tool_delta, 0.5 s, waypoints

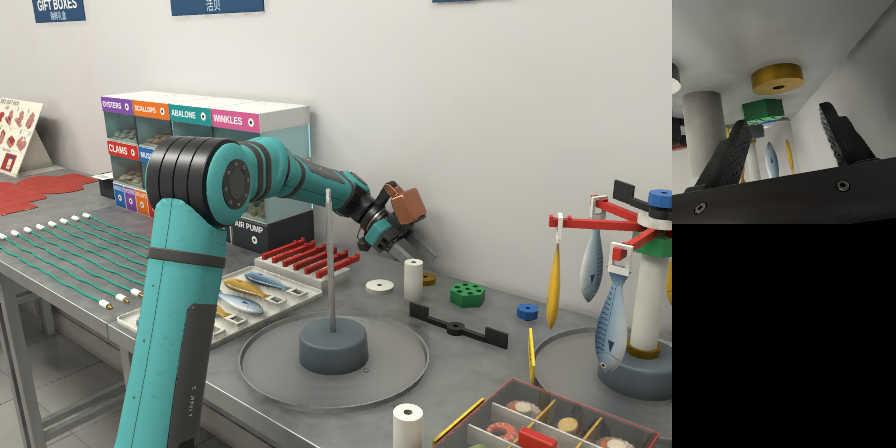R 170 480 1214, 70 55 -46, 55 0 84, 64. Base. Camera 528, -1 31 95, 100 3 0

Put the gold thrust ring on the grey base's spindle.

R526501516
